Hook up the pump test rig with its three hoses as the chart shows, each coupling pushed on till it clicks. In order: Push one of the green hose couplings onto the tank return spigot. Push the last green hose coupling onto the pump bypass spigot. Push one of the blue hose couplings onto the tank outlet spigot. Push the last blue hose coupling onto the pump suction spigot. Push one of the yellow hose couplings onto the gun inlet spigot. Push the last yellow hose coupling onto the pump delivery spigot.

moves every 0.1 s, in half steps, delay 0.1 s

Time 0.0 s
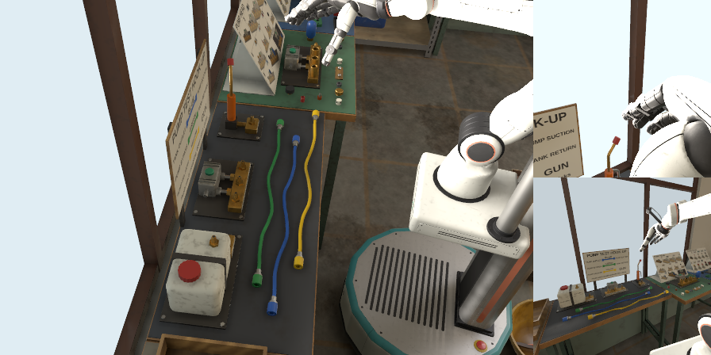C546 R534673546437576482445473579136t521485675i530648677m506649678r482650673l460647646e692647502

hold
R500496502
R500486502e500486500
R500470500e500470500
R500458500e500460500
R502450502e500458500
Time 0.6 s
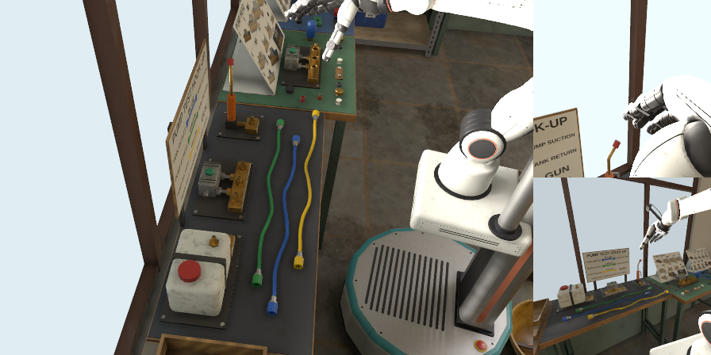C546 R534666546437576482445473579136t521485675i530648677m506649678r482650673l460647646e692642502

R502448502e500458500
R500452500e500458500
R500458500e500458500
R500462502e500460500
R500460502e500460500
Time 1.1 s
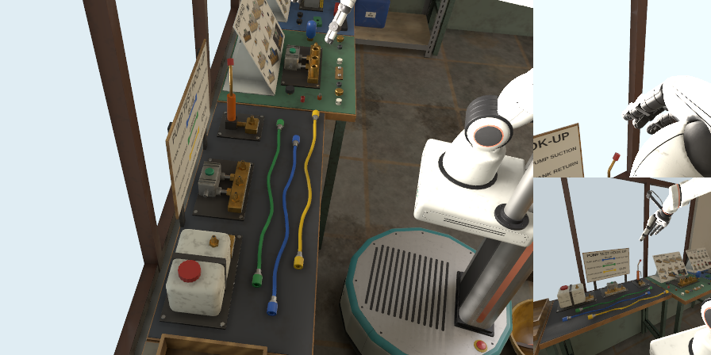C546 R534655546437576482445473579136t521485675i530648677m506649678r482650673l460647646e692631502

R500462500e500460500
R500460500e500458500
R500458502e500458500
R500460502e500460500
R500462500e500460500
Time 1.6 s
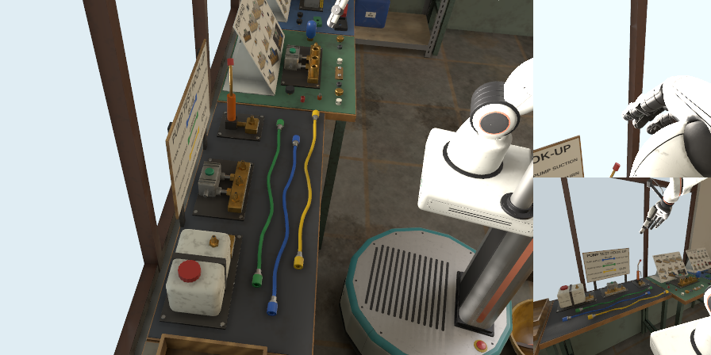C546 R534644546437576482445473579136t521485675i530648677m506649678r482650673l460647646e692619502

R500470500e502460500
R502482502e502472500
hold
hold
R500498500
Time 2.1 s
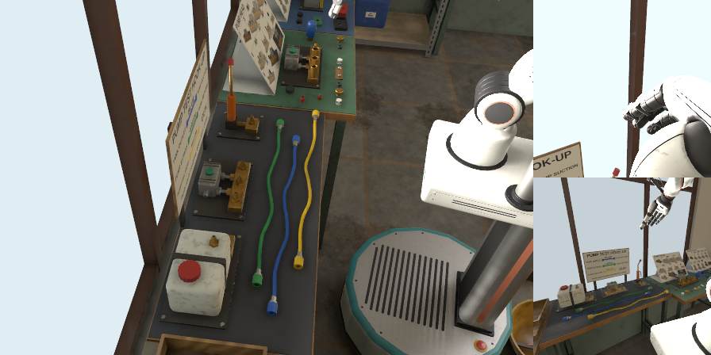C546 R534640546437576482445473579136t521485675i530648677m506649678r482650673l460647646e692614502

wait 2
Rm500498500
Ri497500500m500479499r500489502l500498501
Ri494500500m500443482r500447494l502472509
Ri493500499m502425449r502413457l508428497
Rm503444435r504430429l510415458
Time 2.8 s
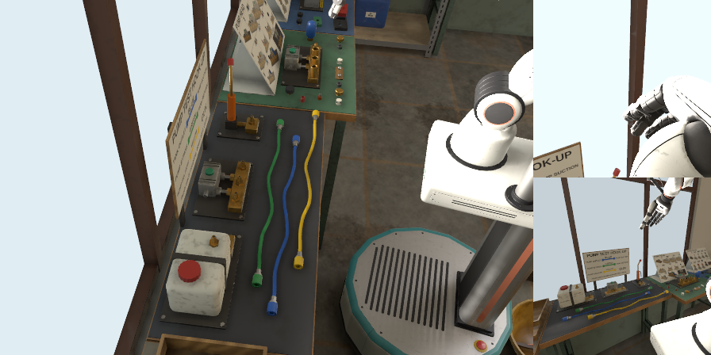C546 R534640546437576482445473579119t521484675i525648677m505601666r482607670l462625654e692614502

Rm503476453r502471435l506448433
Ri499500500r501496468l502486453
Rm500499494l500502479
Rr500500497l501501494
Rl501501496
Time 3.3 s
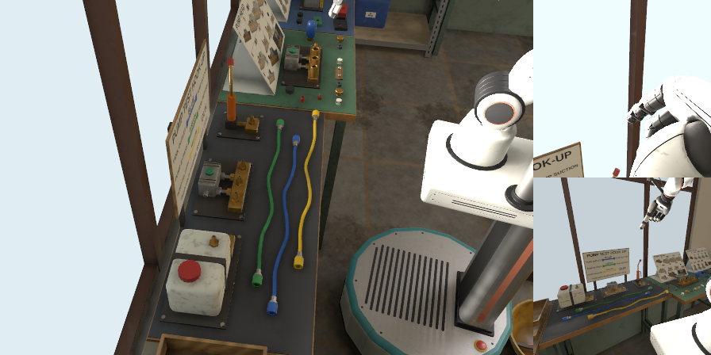C546 R534640546437576482445473579100t521484675i522648676m509562606r485556595l469555587e692614502

hold
hold
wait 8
R498510492500498500500t500502501i500491502
R494522483500496498500t500507501i500486502
R489536470498494498500t500512501i500484501
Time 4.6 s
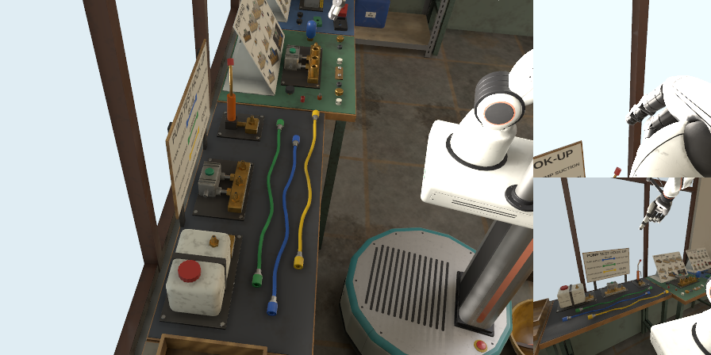C546 R533642544438576481444473578093t521486676i522639678m508562605r486557594l470556585e692614502

R487548456498490498500t500513501i500488500
R482564445497486497500i500488500
R480572437497486497500i500488500
R480574435497486497500t500503498i500488500
R480574435497484497500t500509499i500488500
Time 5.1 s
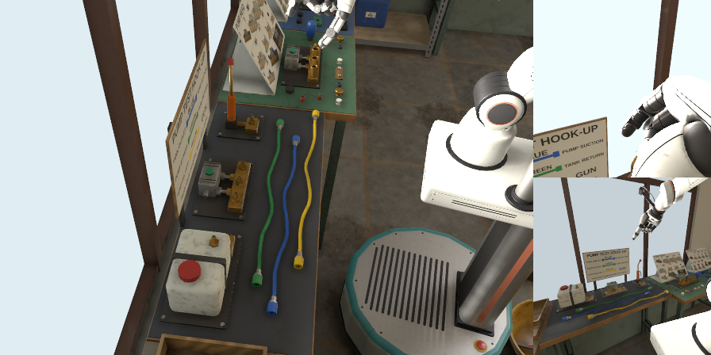C546 R528661527443578472433477571065t522502677i522615678m508562605r486557594l470556585e691613508

R480576433497484495500t500511500i500488500
R480576433495484495500t500513500i500488500
R482574432495484497500t500512500i500488500
R482578432495484497500t500511500i500489500
R482576432495484497500t500511500i500495500
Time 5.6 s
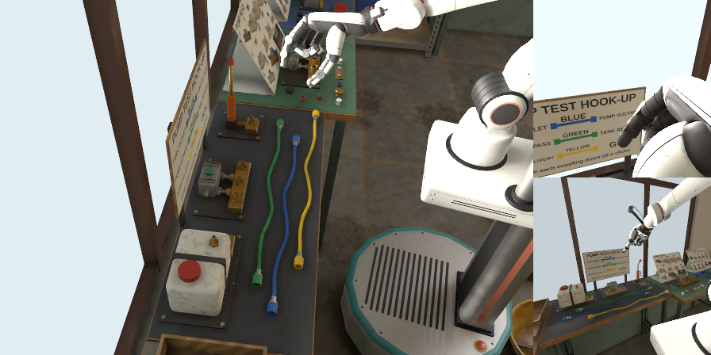C546 R524680510451579463424481562039t522520677i522598678m509561605r486557594l470556585e681609513

R480576435495484497500t499511500i499496500
R482574432495484497500t499511500
R482578432495484495500t500511500
R484576432495484495500t501508499i501490498m500500499r500500499l500500498
R484576432495482497500t500501500i500499500m500500501r501500500l500500499
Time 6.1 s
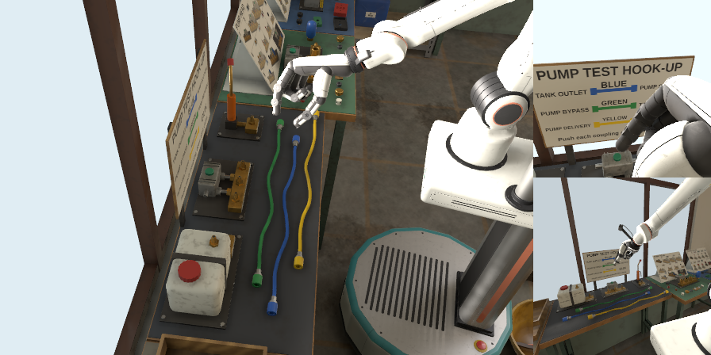C546 R518703490461580454414487549017t522538676i522590677m509561605r486557593l470556584e663606514

R482576432495482497500t500501500i500499500m500500501
R482578432493482495500i499504500r500500501
R482576434493482495500t500502500i500502500
R484576436493482497500
R484576436495484497500m499500500
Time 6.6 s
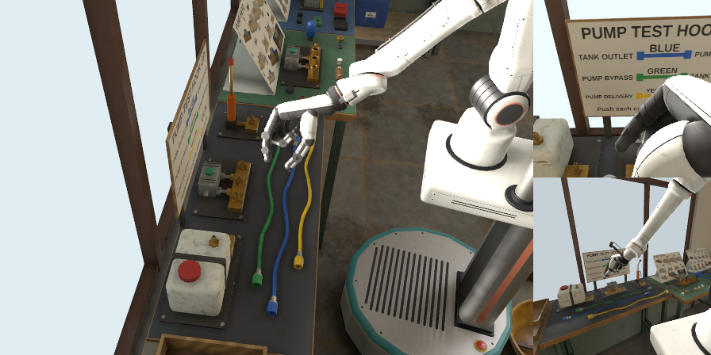C546 R514724471474579445406493534018t522538676i522594678m509562606r486557594l470556584e639608511

R483574438495484497500
R483574438493482497500
R483574438493484497500
R483574438493484497500i500501500
R483574438493484497500
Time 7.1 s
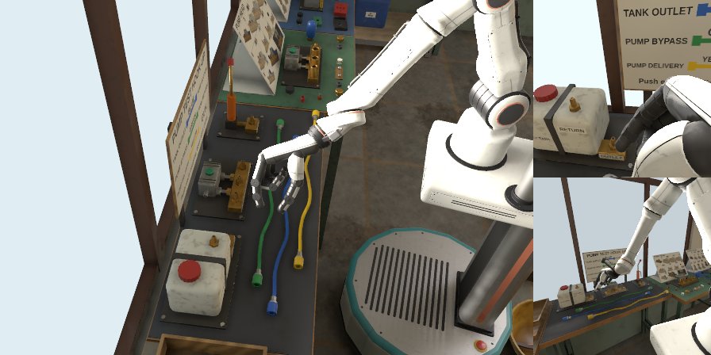C546 R509745453487577438402498518018t522538676i523594678m508562606r486557594l470556584e615617505

R484568444495486497500
R488556453496488499500
R493540467496490501500m499500500
R493526479496494501500
R496510491i501500500
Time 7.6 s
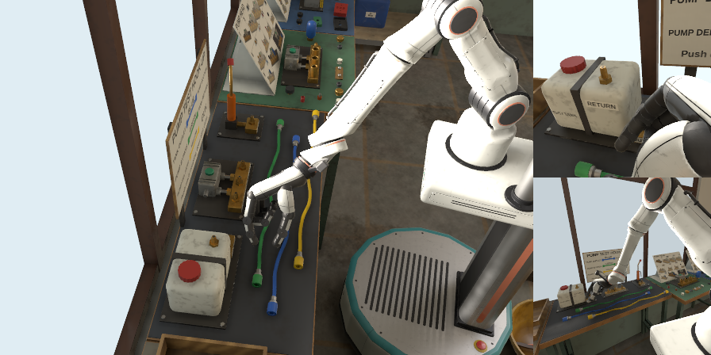C546 R507758442494575434400500509018t522538676i523594678m507562606r486557594l470556584e601628500

Rm499500499
hold
Ri501501500
hold
Ri501501500m499500500
R503496503
hold
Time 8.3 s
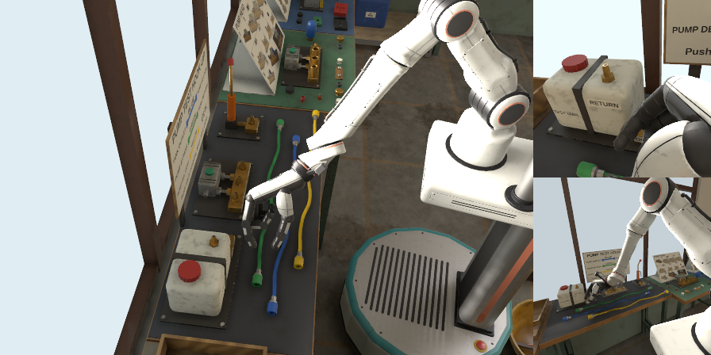C546 R507758442494575434400500509018t522538676i525594678m506562605r486557594l470556584e601628499

hold
hold
R502500498t500503500i499498500
R500504490
R496514472502502500500i499498500
R493526458t500502499i500499499
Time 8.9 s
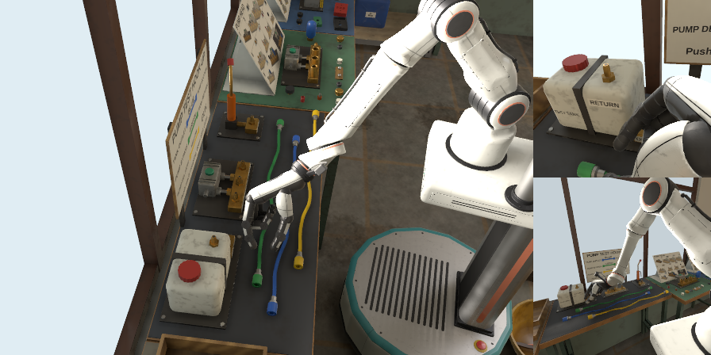C546 R506759441494575434400500510015t522541676i525593678m506562605r486557594l470556584e600629497

R494532452500502500500t501511497i502490497m499500497r500501497l501500498
R494536454500504500500t500499500i500501500m499500500r500501500l501500500
R495536468t500507498i501494498m499500499r500500499l500500499
R500534482t501517495i502484495m500500496r500500496l500501497
R500528492t502528490i504474490
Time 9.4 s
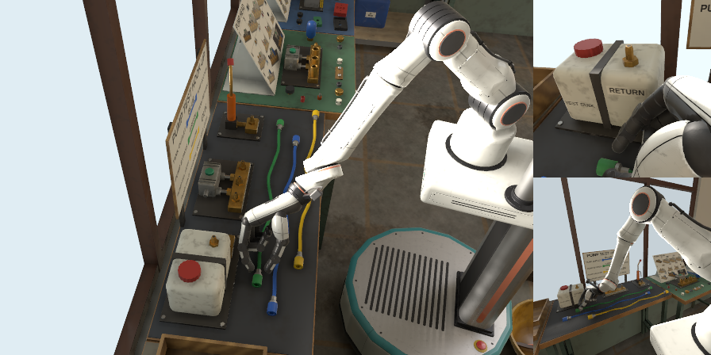C546 R504769430493576435401501511004t522549674i527586676m505562603r486557592l470556583e594637490

R503520493500500502500t502520493i503481493m500500495r500500496l501501496
R503516497t499488504i495514504m500500505r500500504l500499503
Rt499489504i492514504m501500503r500500502l500499502
Ri492512504m502501500r500501500l500499500
R502504500t498487503i497506502m501500503r500500502l500500502
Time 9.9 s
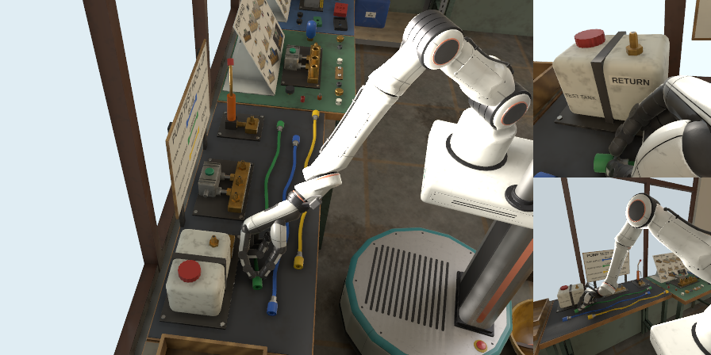C546 R504773428493576435401500511004t523550675i526588677m506562602r486557591l470556582e592640489

Rt499491502i497504502m501500503
R502496502t500495501i499502501
Rt500499500i499499500m501500501l501500501
Ri499498499m500500501
hold
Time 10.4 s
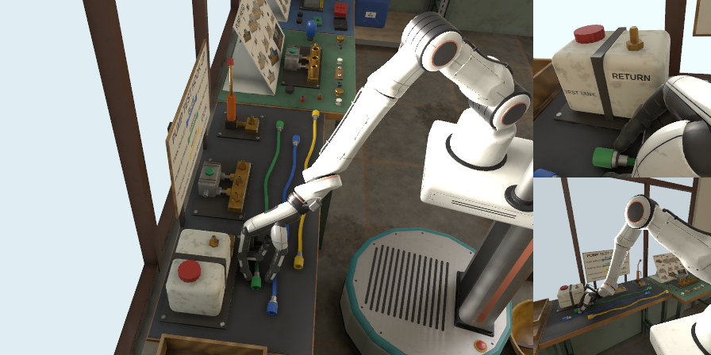C546 R504773428493576435401500511014t522541677i524592679m508561605r486557593l470556584e592640489

hold
hold
hold
R502500502
R502502502
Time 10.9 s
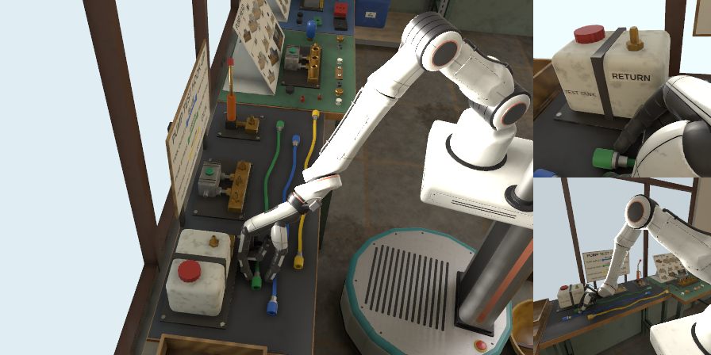C546 R504773428493576435401500511014t522541677i523592678m508561605r486557593l470556584e592640489

R502502502498500500500
R502498502t499500500m499500501
R502496500500500500500t499501500i500499500
Rm499501500
Ri501500500m498501500
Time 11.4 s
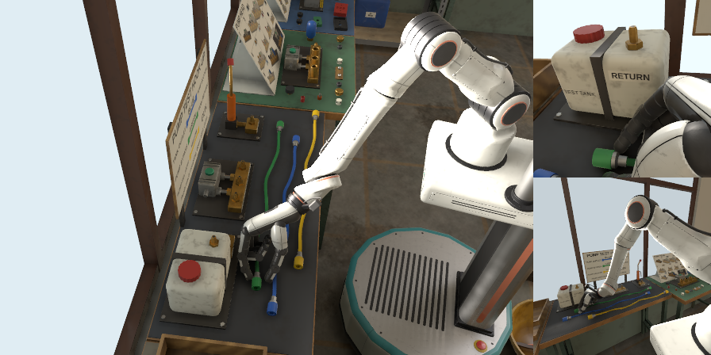C546 R504773428493575435401500511013t521542677i523591678m507561605r486557593l470556584e592640489

R502498502i501500500
Ri502500500
R502498498t500505500i501497500
R502498491
R502498489500500502500t500505500i500497500
Rt500505500i501496500m499500500
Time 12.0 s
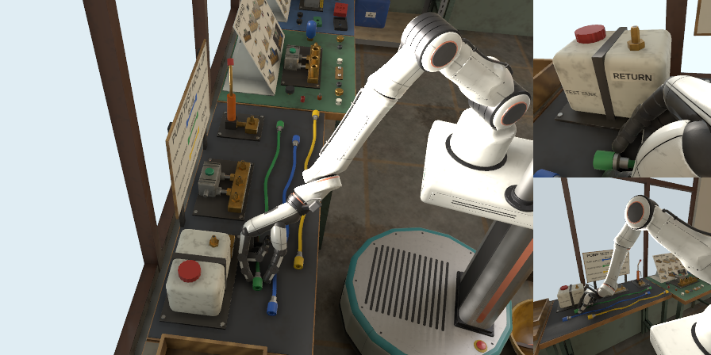C546 R504773427493575435401500511008t522546677i526589678m505562605r486557593l470556584e592640488

Rt499500500i499500500m500500501
Rt500510497i499490497m501500498r500500498l500500499
Rt502520493i501480493m502499495r500500496l500500496
Rt502523492i502477492r500500496l501500496
Rt502514496i500485495m501500495r500500496l501501496
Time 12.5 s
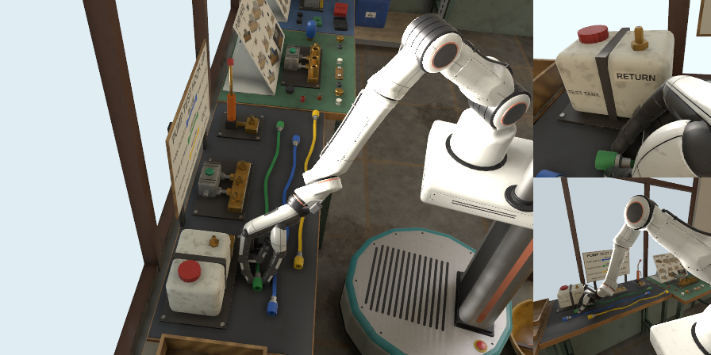C546 R504773426492575435401500511003t522550676i527588678m507561602r486557590l470556582e592640488

Rt501509497i498489496m501500495r500500496l501501496
Rm501500496r499500496
Rt501511497i499487496m501500496r499501496l500501497
Rt502511497i500489497m501500496r500501496l500501497
Rt502512496i500487496m501500496r500501496l500501497
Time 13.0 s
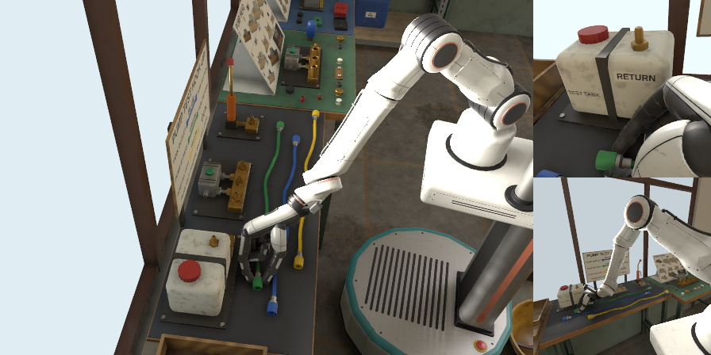C546 R504773426492575435401499511005t521549676i524588678m508561595r486557584l470558576e592640488

Rt502515495i501484495m501501496r500501497l500501497
Rt502518495i502481494r499502498
Rt501520494i503479493m500502498l500501499
Rt501523492i503476491r499502499
Rt501525491i504473490r500502499
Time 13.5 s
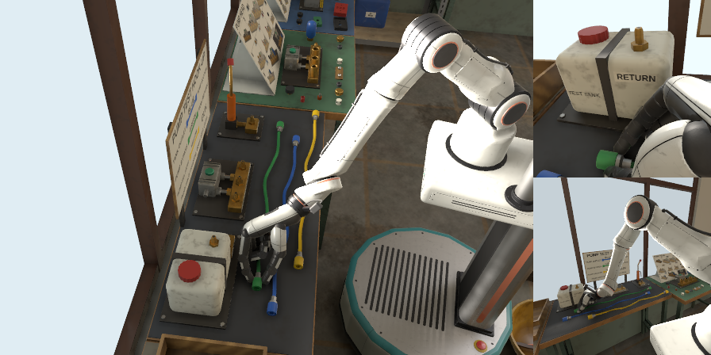C546 R504773426492575435401499511004t522550676i523587678m509563590r486559580l469559573e592640488

R502498502
R502490502
R502478502
R502464502501496504500t501518494i503480493m500501499l500500499
R500456502504492509500t500511497i502487496r499501499
